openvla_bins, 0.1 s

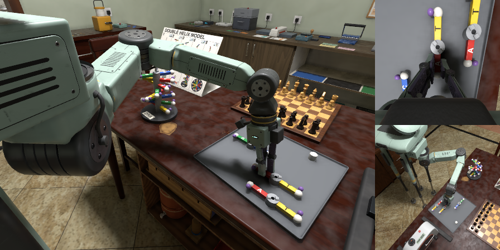R 223 124 588, 16 91 39, -75 37 -56, 13. Base. Camera 461, 1 -83 -56

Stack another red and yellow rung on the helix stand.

128 125 126 128 128 128 1 128 128 128
